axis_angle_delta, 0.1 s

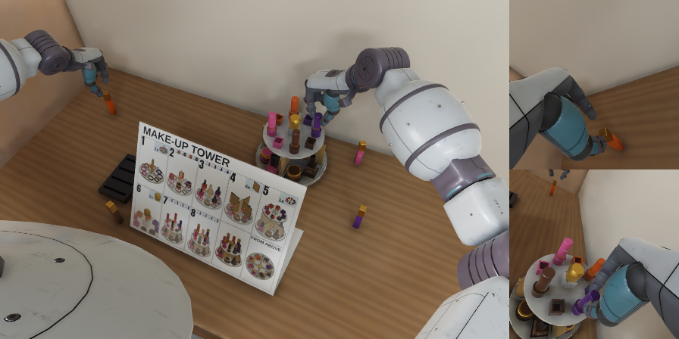R 856 -15 189, 1 3 -100, 45 89 3, 6, tips 22 38 153, 25 73 155, 9 56 79. L 786 656 120, 6 1 -100, -95 -30 -6, 19, tips 22 -31 153, 23 -85 155, 9 -55 93. Base. Camera 134 -163 923, 54 25 -80, 40 -91 -1

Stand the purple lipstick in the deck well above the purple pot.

right position: 0.0 0.0 0.0; gripper: 0.7; thumb: 0.0 -0.1 0.0; index: 0.0 0.1 0.0; middle: 0.0 0.0 0.0
left position: -0.3 -0.3 -1.6; rotation: 0.01 0.03 1.00 0.7; gripper: 1.3; thumb: -0.1 -0.5 0.0; index: 0.0 0.5 0.0; middle: 0.0 0.0 0.0
base: 0.0 0.0 0.0
